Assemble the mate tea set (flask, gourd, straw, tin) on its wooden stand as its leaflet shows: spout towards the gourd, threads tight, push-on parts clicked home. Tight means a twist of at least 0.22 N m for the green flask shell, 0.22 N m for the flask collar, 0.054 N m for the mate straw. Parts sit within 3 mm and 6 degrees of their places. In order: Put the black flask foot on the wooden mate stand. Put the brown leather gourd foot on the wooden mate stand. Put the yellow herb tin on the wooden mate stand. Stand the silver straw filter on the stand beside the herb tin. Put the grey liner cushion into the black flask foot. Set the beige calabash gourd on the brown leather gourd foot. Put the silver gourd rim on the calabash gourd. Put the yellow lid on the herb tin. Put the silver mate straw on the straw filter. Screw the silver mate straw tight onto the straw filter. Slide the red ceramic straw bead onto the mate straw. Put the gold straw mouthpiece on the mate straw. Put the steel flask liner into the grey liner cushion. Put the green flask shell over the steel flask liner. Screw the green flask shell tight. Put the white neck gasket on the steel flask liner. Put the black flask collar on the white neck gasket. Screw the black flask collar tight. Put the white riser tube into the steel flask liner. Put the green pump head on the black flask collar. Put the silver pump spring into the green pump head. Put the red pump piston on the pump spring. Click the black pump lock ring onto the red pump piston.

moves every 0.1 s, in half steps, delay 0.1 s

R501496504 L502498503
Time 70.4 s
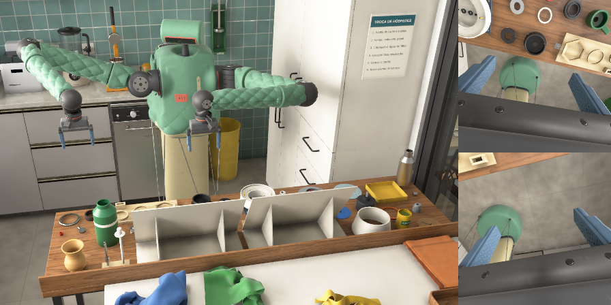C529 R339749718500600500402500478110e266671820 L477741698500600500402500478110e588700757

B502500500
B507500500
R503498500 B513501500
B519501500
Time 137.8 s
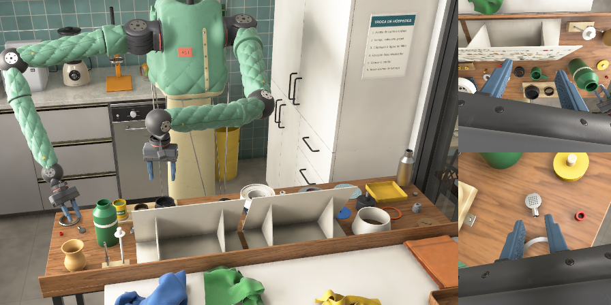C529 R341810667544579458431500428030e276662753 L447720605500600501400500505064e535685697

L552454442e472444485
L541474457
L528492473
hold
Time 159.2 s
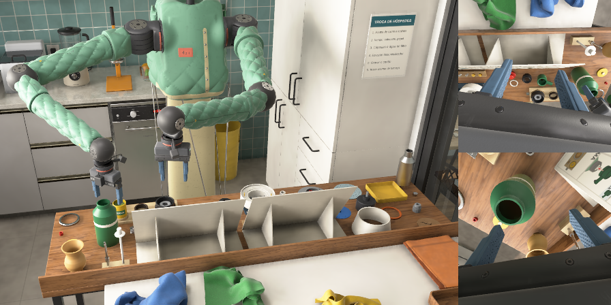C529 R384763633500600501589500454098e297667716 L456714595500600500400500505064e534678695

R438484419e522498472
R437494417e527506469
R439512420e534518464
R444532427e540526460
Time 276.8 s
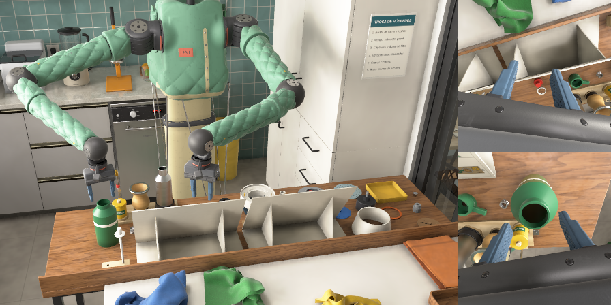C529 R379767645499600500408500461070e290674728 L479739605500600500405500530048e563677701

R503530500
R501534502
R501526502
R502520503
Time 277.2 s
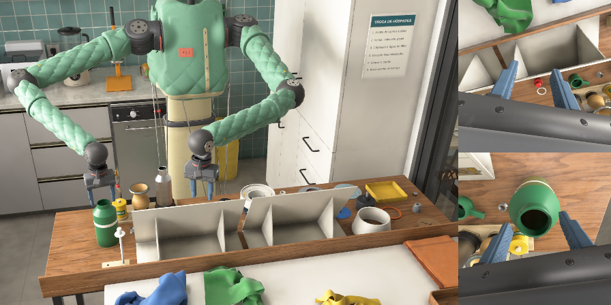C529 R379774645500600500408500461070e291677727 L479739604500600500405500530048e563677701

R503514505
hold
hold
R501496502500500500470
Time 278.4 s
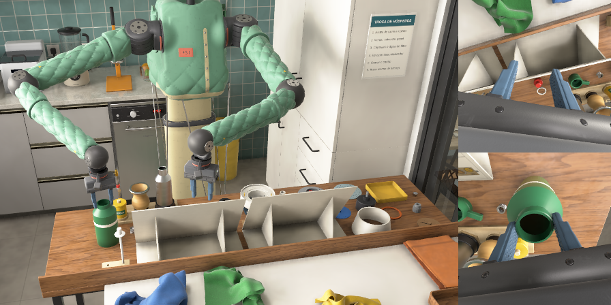C529 R379776645500600500408500461051e291678727 L479739605500600500404501530048e563677701

R507432507500476500500
R516408516500464500500e497472495
R524400524500456500500e497472495
R534400535500452500500e500476493
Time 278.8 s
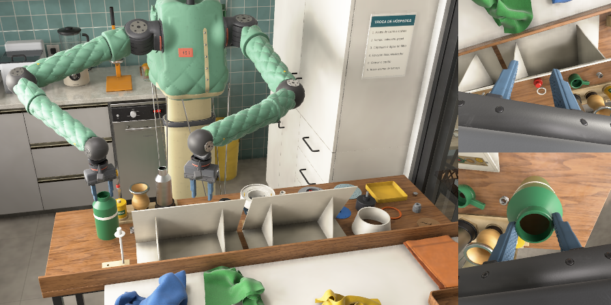C529 R381763647500600500417500444051e289672728 L479739605500600500404501530048e563677701

R544404542500450500500
R550416548500452500500
R554422553500452500500
R559424556500450500500
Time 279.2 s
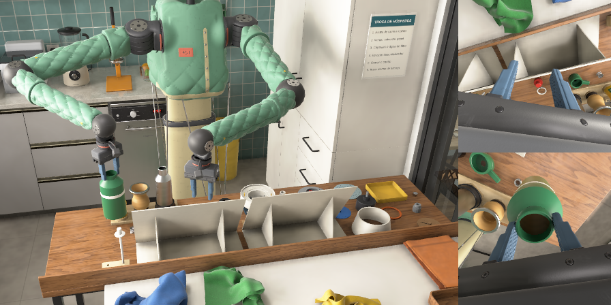C529 R390744656500600500442500418051e288667728 L479739605500600500404500530048e563677701

R562428561500450500500
R564432563500450500500
R566434563500450500500
R565434562500452500500e524492461
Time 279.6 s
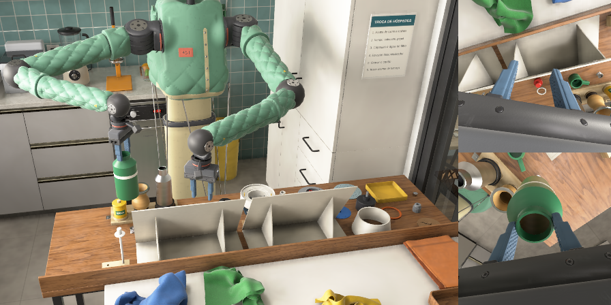C529 R403729668500600500476500403051e291666724 L479739605500600500404500530048e563677701

R566434563500452500500
R566438563502450499500
R569440567502450499500
R567448565500452500500
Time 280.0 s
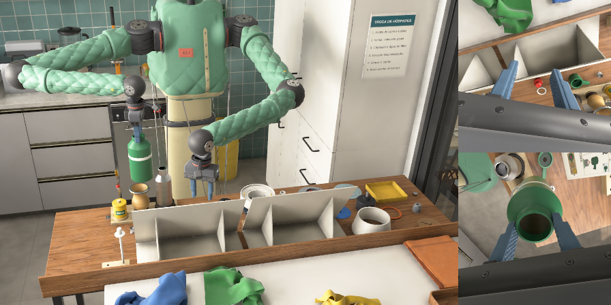C529 R417716681500600500513500401051e297664715 L479739605500600500404500530048e563678701

R569458567500454500500
R561486560501458502500
R548512547500464500500
R531530530502474499500
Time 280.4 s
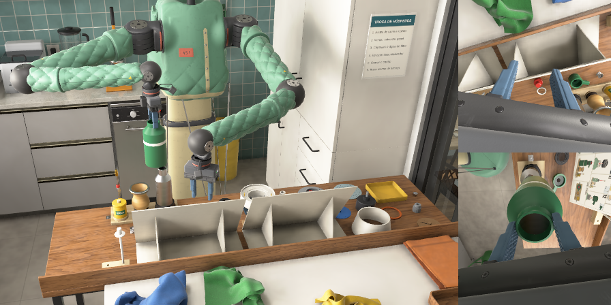C529 R430711694499600500545500411051e307667705 L479739605500600500405500530048e563678701

R512534514502484499500
R502522506500492500500
R501506504e502500499 L501496504
hold
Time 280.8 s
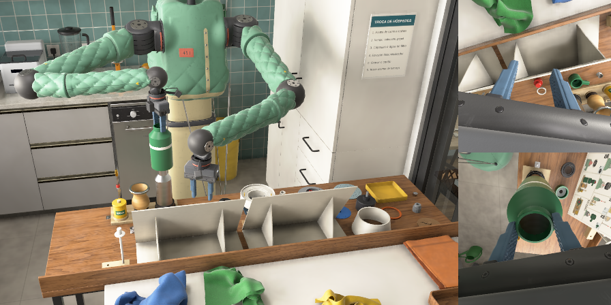C529 R432717696500600501554501416051e307669705 L479739605500600500405501530048e563677701

hold
hold
hold
R502526503
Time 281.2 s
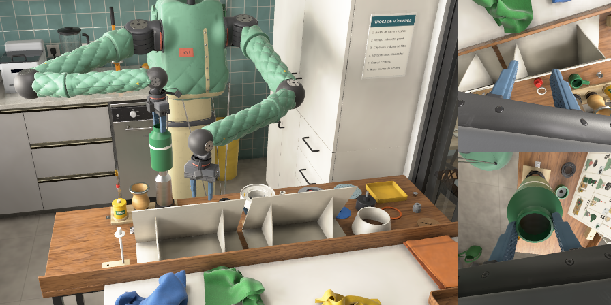C529 R432717696500600501554501416051e308669704 L479739605500600500404500530048e563677701

R502558503
R501578504
R501584504
R502590503
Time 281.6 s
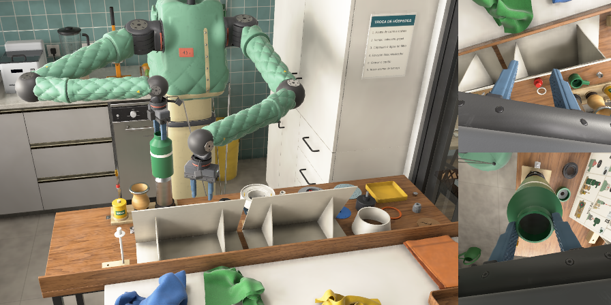C529 R432730696500600501554501416051e308676706 L479739605500600500404501530048e563677701

R502592503e505536507
R502588503
R502584503
R502568503
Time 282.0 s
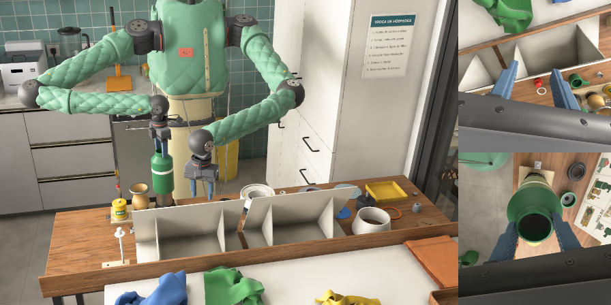C529 R432751696500600501554501416051e308684708 L479739605500600500404500530048e563677701

R502548503
R501522504
R501504504
hold
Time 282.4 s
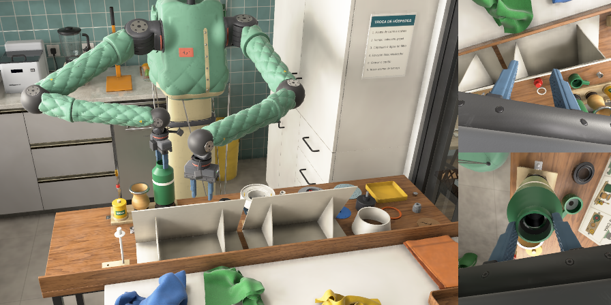C529 R432760696500600501554501416051e309687709 L479739605500600500405501530048e563677701

hold
R504504502
R503512500
R501518502
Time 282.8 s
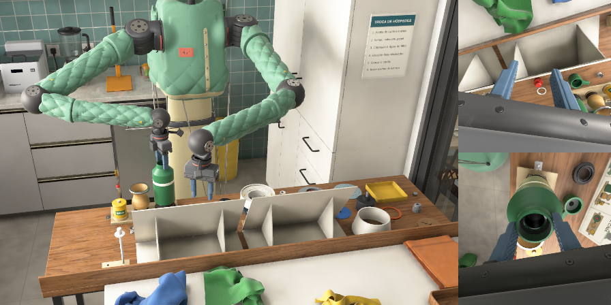C529 R432762696500600501554501416051e309688709 L479739605500600500404500530048e563677701

R502520503
R501522504
R501520504
R502510503
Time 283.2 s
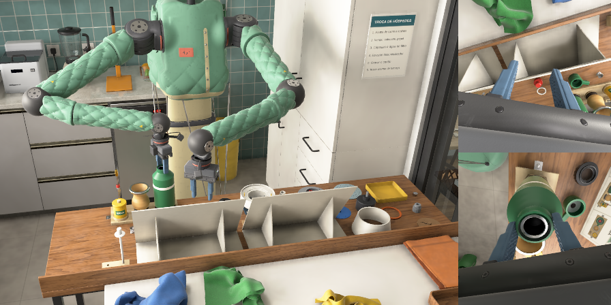C529 R432767696500600501554501416051e309690710 L479739605500600500405500530048e563677701

hold
hold
hold
R501500502500544500500
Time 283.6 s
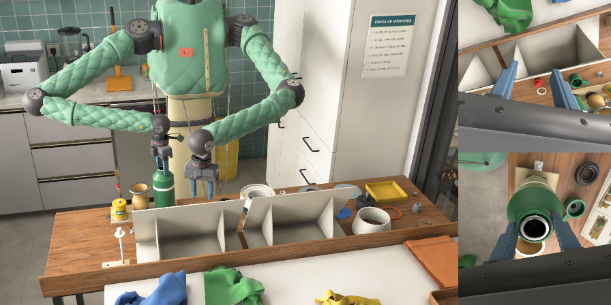C529 R432767696500600500554501416051e310690710 L479739605500600500404501530048e563677701

R501500502500590500500e500516507
R501500502500608500500
R503500500500608500500
R501500502498610501500
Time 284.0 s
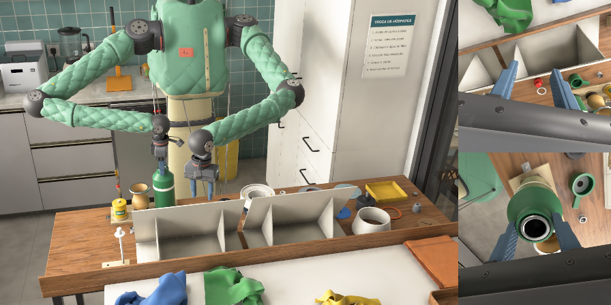C529 R432767696500600501484501401051e309694712 L479739605500600500404500530048e563677701

R501500502500608500500
R501500502499612498500e502524513
R501500502500610500500
R503500500500610500500
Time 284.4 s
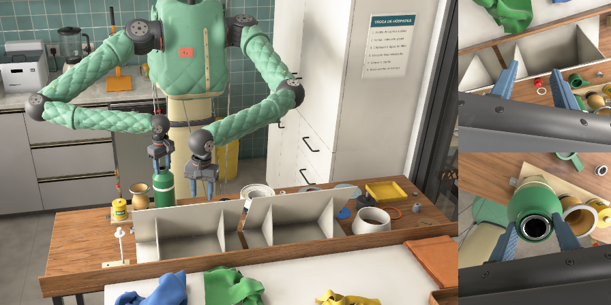C529 R432767696500600500418501443051e309700716 L479739605500600500404500530048e563678701

R503500500500610500500
R502500503498612501500e503528515
R502500503498610501500
R502500503500610500500
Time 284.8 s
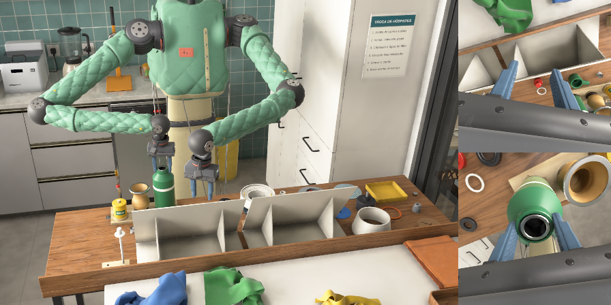C529 R432767696500600500402500521051e309706719 L479739605500600500404500530048e563677701

R501500502499608498500
R501500502499610498500e504530517
R501500502499602498500
R502500503500562500500
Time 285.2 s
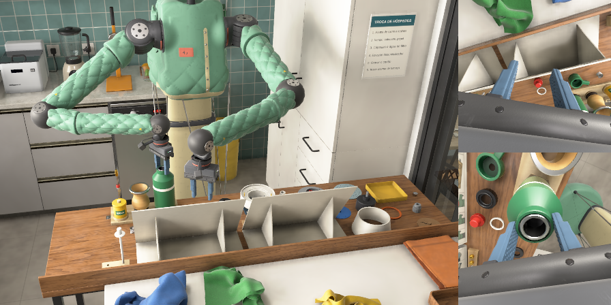C529 R432767696500600500445500584051e309712723 L479739605500600500404500530048e563678701

R502500503499524498500
hold
hold
R501496502500500500500
hold
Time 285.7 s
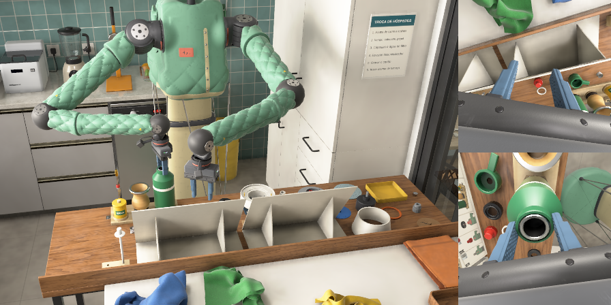C529 R432767696500600500455500589051e309713724 L479739605500600500404500530048e563678701

hold
hold
R502498503498500501510
R502498503498500501509
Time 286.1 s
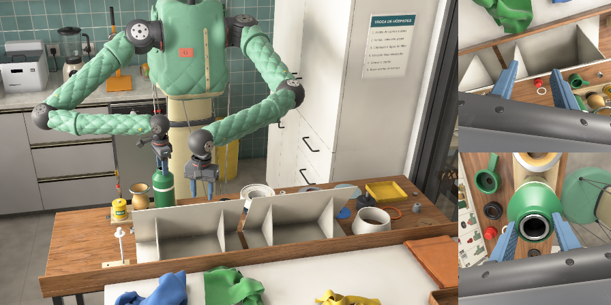C529 R432767696500600500455500589051e309713724 L479739605500600500405501530048e563678701

hold
hold
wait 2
R504500502500496500500
R504500502500464500500
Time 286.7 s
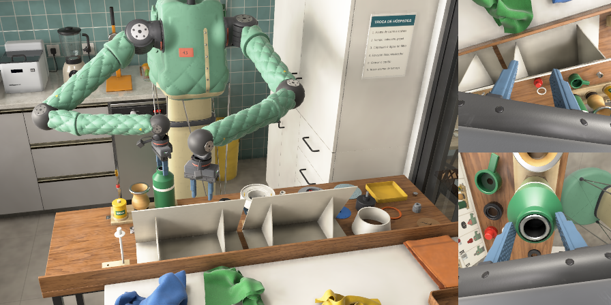C529 R432768696500600499455500589060e310713724 L479739605500600500405501530048e563678701

R502498503500426500500
R501496502500402500500
R502498503500398500500e500468476
R502498503500400500500
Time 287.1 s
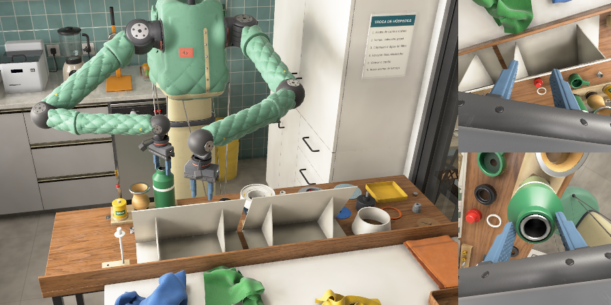C529 R432768696500600499414501552060e309708721 L479739605500600500404501530048e563678701

R500496503501398502500
R500496503501398502500
R502498503500398500500
R502498503500396500500e502472479
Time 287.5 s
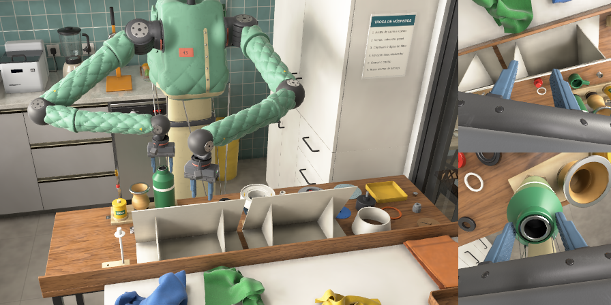C529 R432768696500600500402500479060e309703717 L479739605500600500405501530048e563678701

R501496502500396500500
R501496502500398500500
R502498503500398500500
R502498503500398500500
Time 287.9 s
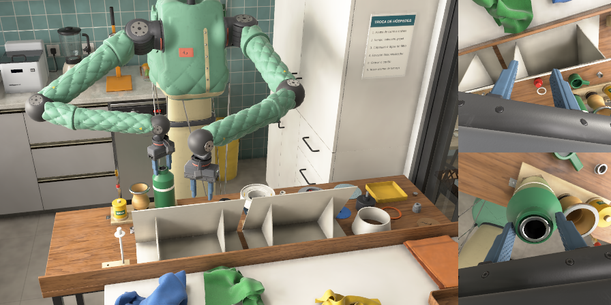C529 R432768696500600500444500417060e309697714 L479739605500600500405501530048e563678701

R502496503500396500500e505472479
R501496502500400500500
R501496502498400501500
R502498503498398501500
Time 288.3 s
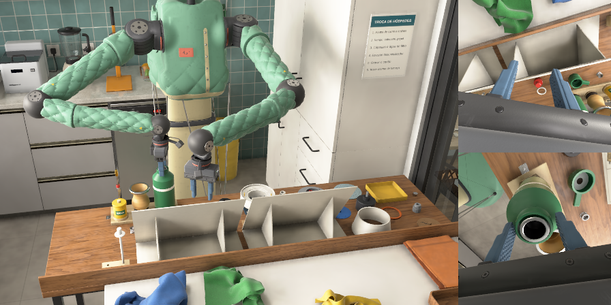C529 R432768696500600500516500401060e309692711 L479739605500600500404501530048e563677701

R502498503500396500500
R501496502500398500500e506472481
R501496504500398500500
R502496503500396500500
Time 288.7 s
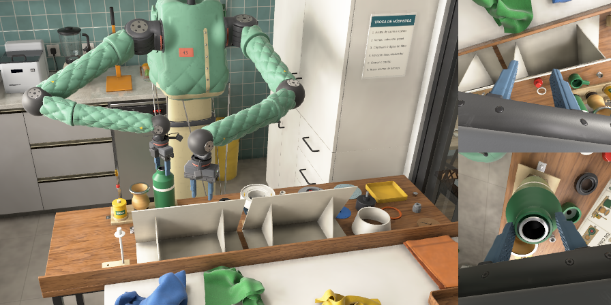C529 R432768696500600500580500440060e310687708 L479739605500600500404501530048e563678701

R502498503500398500500
R501498502498400501500
R501498504498400501500
R502496503500432500500
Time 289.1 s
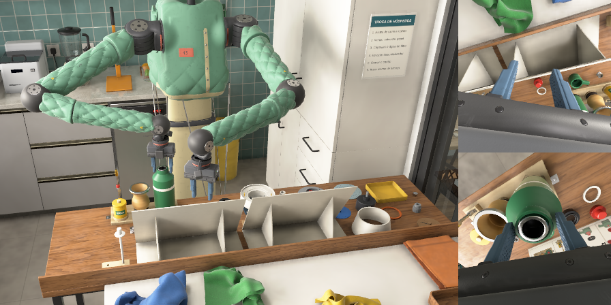C529 R432768696500600499599500512060e311683705 L479739605500600500404501530048e563678701

R502496503500472500500
hold
R501498502500500500480
R501498502
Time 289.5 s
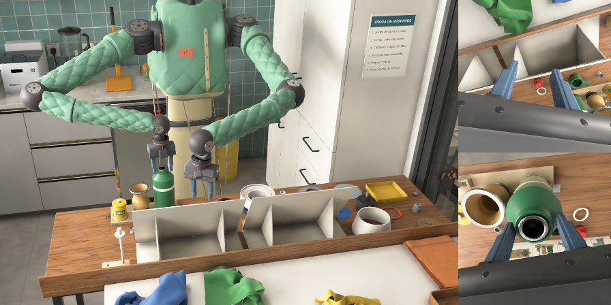C529 R432768696500600500594500533060e311682705 L479739605500600500404501530048e563678701

hold
hold
R502498503500504500500e505496494
R502498503500536500500e505502497
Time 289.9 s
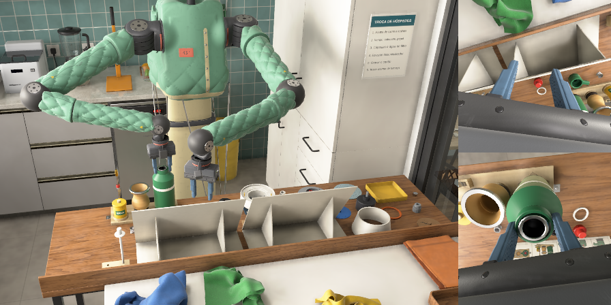C529 R432768696500600500595500532051e311682705 L479739605500600500404501530048e563678701

R502498503500576500500
R502498503500598500500
R502498503500604500500
R502498503500606500500
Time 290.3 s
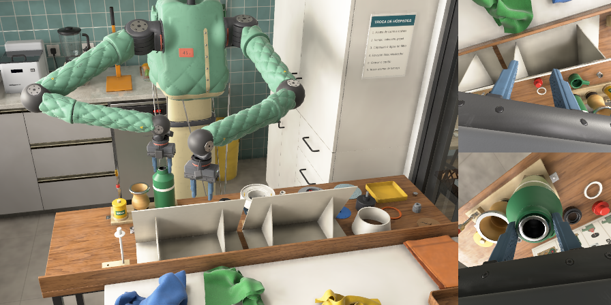C529 R432768696500600500595500469051e310686707 L479739605500600500404500530048e563678701

R502498503500608500500
R502498503500606500500e500522510
R502498503500606500500
R502498503500606497500
